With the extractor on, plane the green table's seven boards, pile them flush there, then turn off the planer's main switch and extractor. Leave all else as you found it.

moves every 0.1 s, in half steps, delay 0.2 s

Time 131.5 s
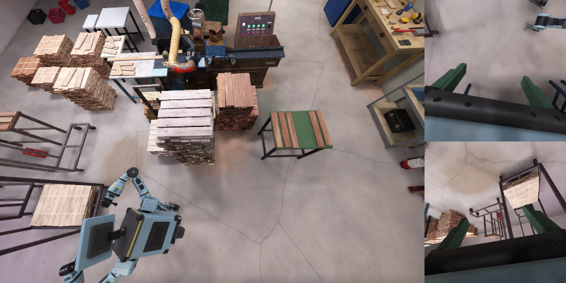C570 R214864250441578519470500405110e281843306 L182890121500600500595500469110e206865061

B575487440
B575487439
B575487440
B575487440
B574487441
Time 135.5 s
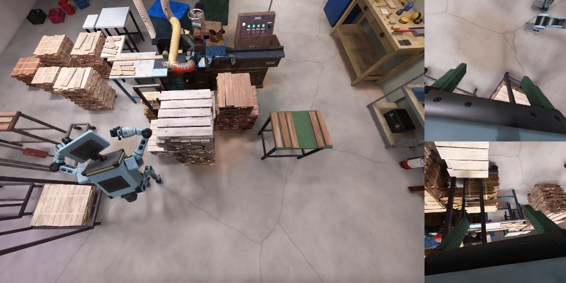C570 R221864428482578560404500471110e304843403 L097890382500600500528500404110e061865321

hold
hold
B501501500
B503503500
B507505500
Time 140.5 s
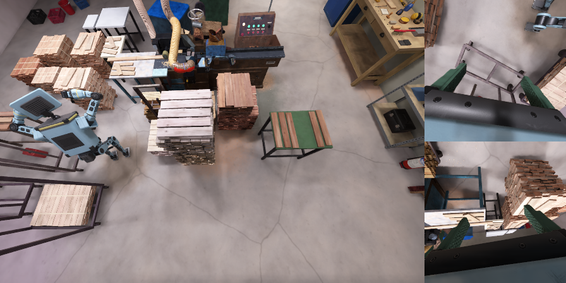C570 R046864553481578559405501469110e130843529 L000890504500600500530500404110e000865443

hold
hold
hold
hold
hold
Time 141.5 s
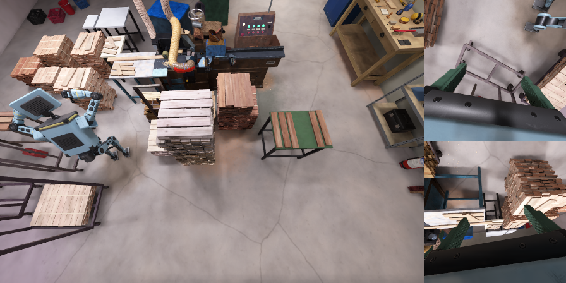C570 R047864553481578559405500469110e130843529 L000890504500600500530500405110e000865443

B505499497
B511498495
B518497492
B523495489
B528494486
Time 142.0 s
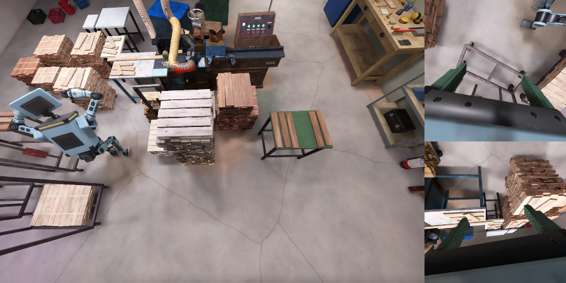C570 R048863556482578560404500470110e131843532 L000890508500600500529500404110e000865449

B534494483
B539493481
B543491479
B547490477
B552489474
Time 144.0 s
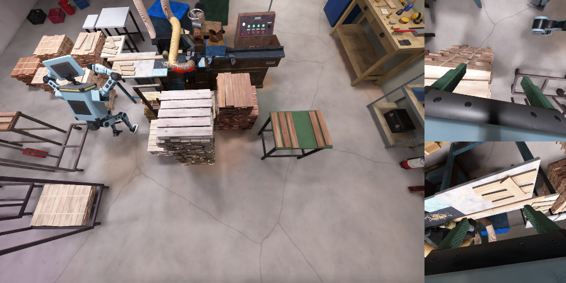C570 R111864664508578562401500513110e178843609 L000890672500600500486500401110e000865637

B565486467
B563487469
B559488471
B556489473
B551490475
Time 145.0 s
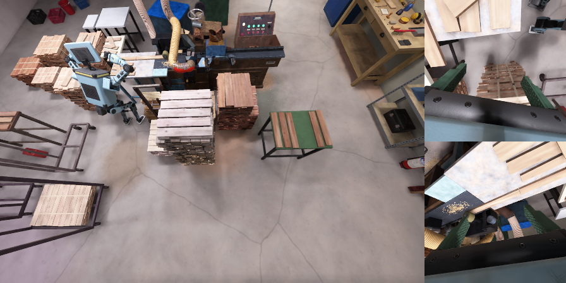C570 R159864706521578558406500533110e211843637 L031890741500600500466500406110e000865716

B523495489
B517497492
B511498494
B506499497
hold
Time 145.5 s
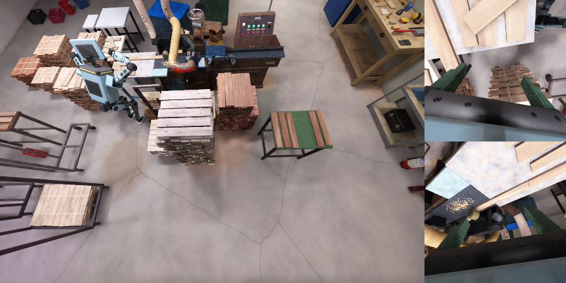C570 R169864713523579557407500537110e218843641 L043890754500600500462500408110e000865730

hold
hold
hold
hold
hold
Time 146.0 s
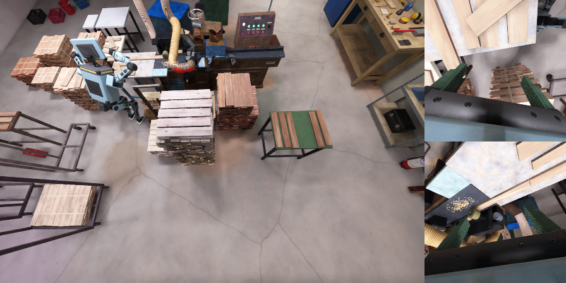C570 R170864714524578557407500538110e218843642 L044890755500600500461500408110e000865730

hold
hold
hold
L504516523501496503492e509496506
L507532548502490507500e515492510
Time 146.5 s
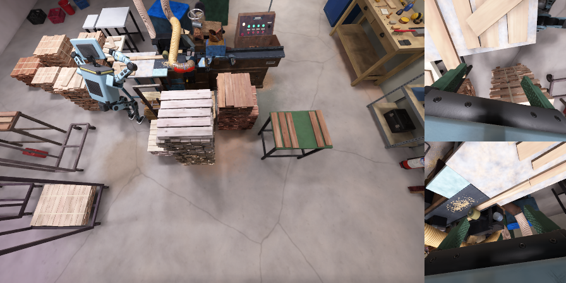C570 R170864714524578557407500538110e218843642 L044890755500600500461500408110e000865731

L512548569501486509500
L514554580502482511500
L514558585502482511500
L516560586504482512500
L514562585504480512500
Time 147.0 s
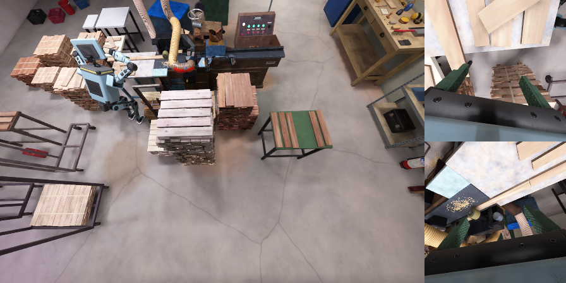C570 R170864714524578557407500538110e218843642 L046901771492600500472498404102e000866737

L515560588504480512500
L516560586504482512500
L514560585504482512500e573510527
L514560585505482510500
L515558581505482510500
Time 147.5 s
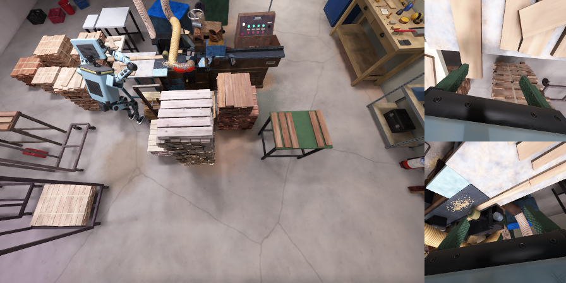C570 R170864714524578557407501538110e218843642 L050917794480598500490498401102e004870745

L512550567503486510500
L511534549502490507500
L505518526
hold
L499500502
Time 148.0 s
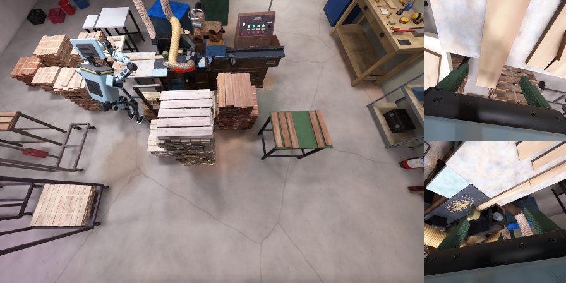C570 R170864714524578557407501538110e218843642 L053929811472596498503499400102e024874749

hold
hold
hold
L524514499501500492500
L549532500502502484500
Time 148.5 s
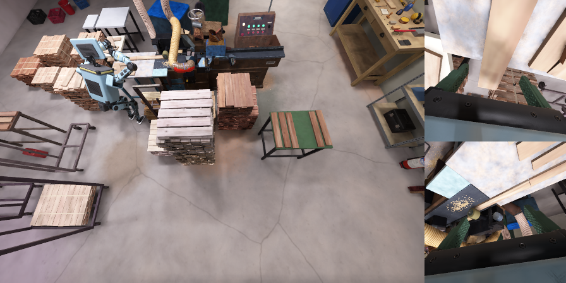C570 R170864714524578557407500538110e218843642 L053929811472596499503500400102e024874749

L567544498500502478500
L574546499501502477500
L574546499501502475500
L569546499501502475500
L549544500500502483500
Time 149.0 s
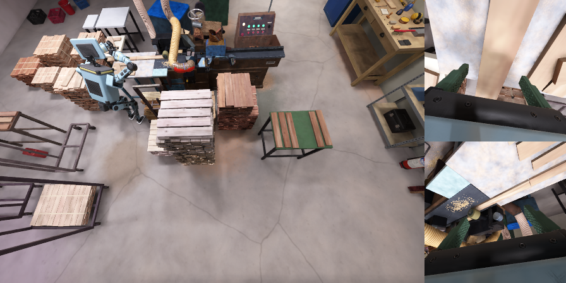C570 R170864714524578557407500538110e218843642 L068939811489599500501500400102e029881749

L528542500500500489500
L511540500
L502536501
L500522500
hold
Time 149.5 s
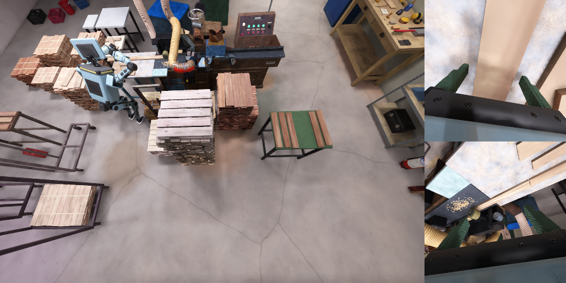C570 R170864714524578557407500538110e218843642 L077950811500600500501500400102e033887748

L500502500
hold
L500502500500502500460
L500502500500502500460
L500502500500500500460
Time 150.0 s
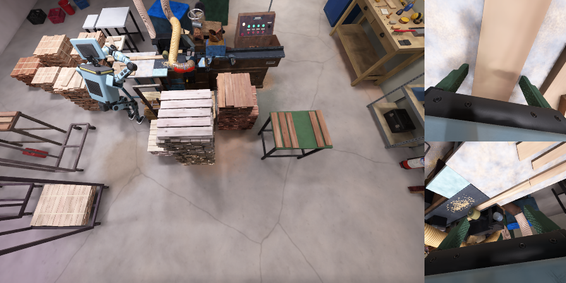C570 R170864714524578557407500538110e218843642 L077952811500600501501501400101e033887748

L500502500500500500460
L500502500500500500460
L500502500500500500490
L500502500500500500490
L500502500500500500490
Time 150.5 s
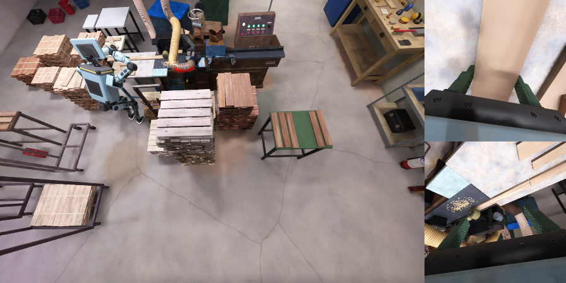C570 R170864714524578557407500538110e218843642 L077952811500600501500501400075e033887748

hold
hold
hold
hold
L498496499
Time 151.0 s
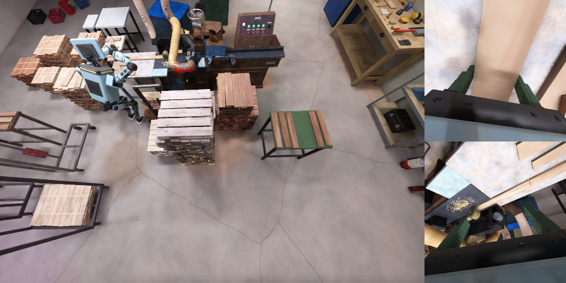C570 R170864714524578557407500538110e218843642 L077952811500600501500501400075e033887748

L494472500
L489442502
L486410499
L483398493500504500500
L488406487500516500500
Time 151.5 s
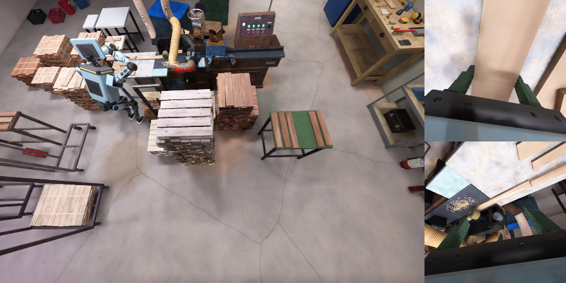C570 R170864714524578557407500538110e218843642 L075944811500600501500501400075e029882749

L498428478500528500500
L509458471500534500500
L514480469500536500500
L515490467500536500500
L514490469500536500500
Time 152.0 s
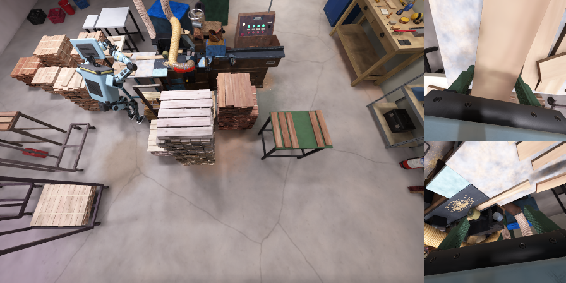C570 R170864714524578557407500538110e218843642 L075926806500600501479501402075e022875749

L516490470500538500500
L517490468498536499500
L517490468498536499500
L516490470500536500500
L516490470500536500500
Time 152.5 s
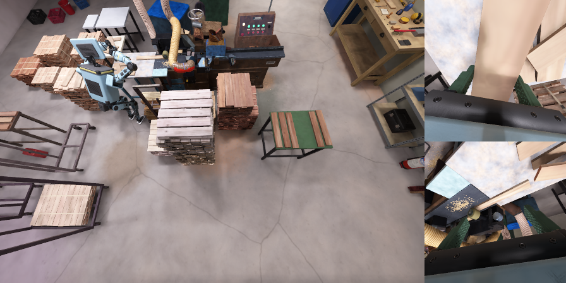C570 R170864714524578557407500538110e218843642 L079924797500600500446500416075e019875748

L515490467500536500500
L515490467500536500500
L516490470500536500500
L516490470500536500500
L517490468500536500500
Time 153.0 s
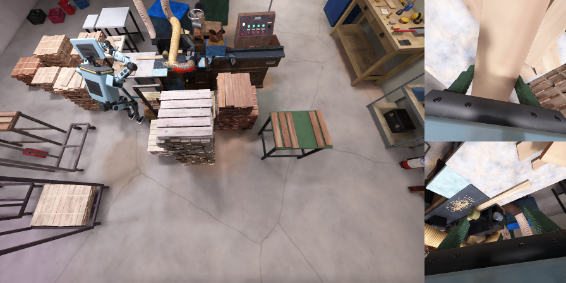C570 R170864714524578557407500538110e218843642 L083921789500600501421500439075e018874748

L515492467500536500500
L514492469500536500500e500490500
L514490469500536500500
L515488467498536499500
L510490463499536497500
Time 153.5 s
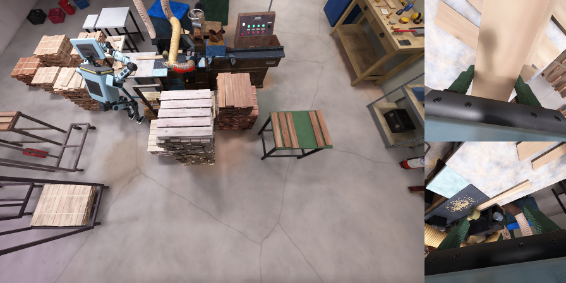C570 R170864714524578557407500538110e218843642 L087920781500600501404500470075e018873748

L502492456500536496500
L491494447499534491500
L482494437496534488500
L470496428495532485500
L462496423495530481500
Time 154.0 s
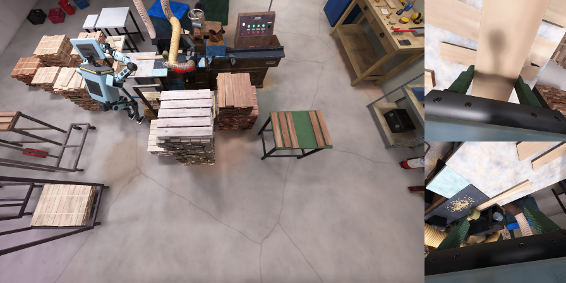C570 R170864714524578557407500538110e218843642 L088918768505600500400505504075e010874747

L454498415494528478500e409512469
L449498411494528478500e406512461
L448498409494528478500e409510454
L450496414493526480500e415506449
L459498428494522483500
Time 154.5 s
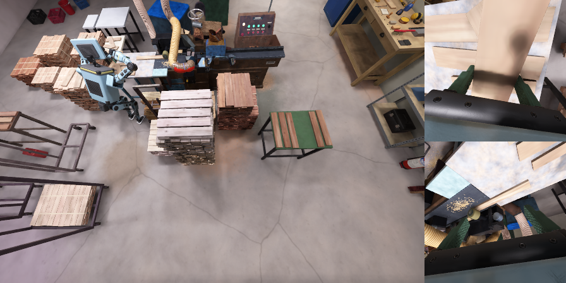C570 R170864714524578557407500538110e218843642 L077917746522597492408524532075e000877738

L469500447494516487500
L483498472496508494500
L495498491
L500498500498500499500
hold
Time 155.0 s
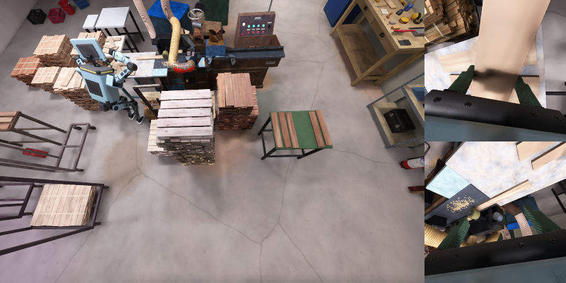C570 R170864714524578557407500538110e218843642 L069917732532593484418535544075e000878730

L500498500500500500500
hold
hold
hold
hold
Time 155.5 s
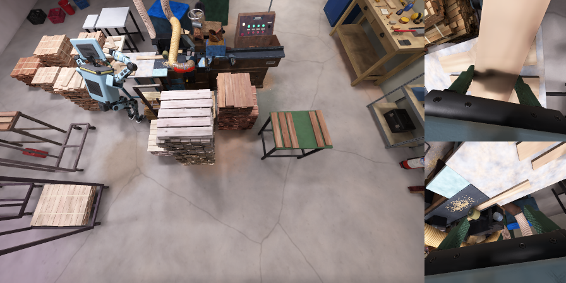C570 R170864714524578557407500538110e218843642 L069917732532593484418536544075e000878730

hold
B500500505
B500500514
B501499524
B502499533
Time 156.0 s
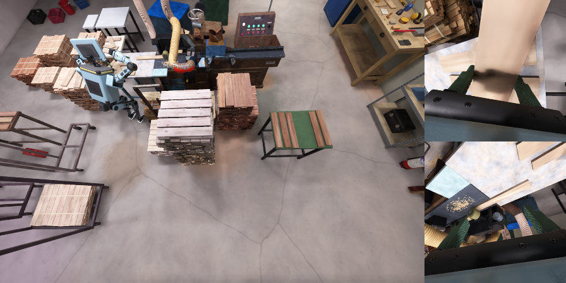C570 R169864715523578558407500537110e218843644 L068917732532593484417536543075e000878728

B502498541
B502498550
B503498558
B504498564
B504498570
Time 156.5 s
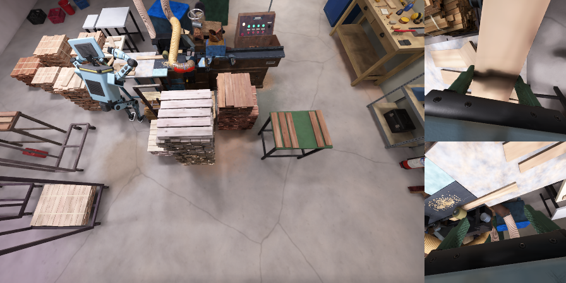C570 R155864727514578560403500522110e214843667 L053917730534593489412536530075e000878710

L500500500500502500500 B503498575
B503498578
B504497580
B505497581
B504497581
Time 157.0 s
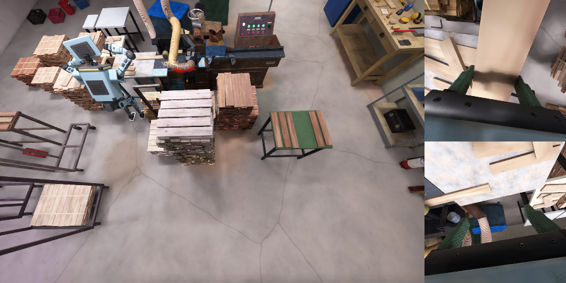C570 R126864746497578562400501495110e198843705 L026917719536593498407536506075e000878675

B504498581
B504498578
B504498574
B503498569
B503498564
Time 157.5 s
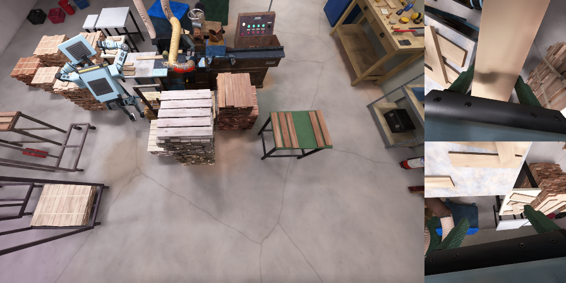C570 R089864756479578558406501466110e171843737 L002917701535593509409536478075e000878634

B503498557
B503498549
B502498540
B501499532
B501500523
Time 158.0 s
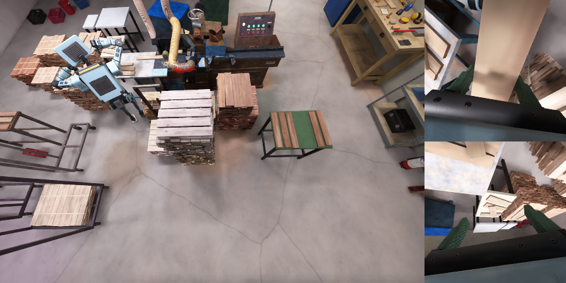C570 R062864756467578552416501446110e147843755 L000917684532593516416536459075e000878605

B501500513
hold
hold
hold
hold
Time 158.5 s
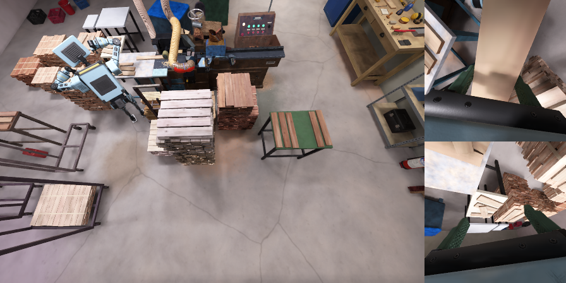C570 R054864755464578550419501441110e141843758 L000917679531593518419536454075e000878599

hold
hold
hold
hold
hold
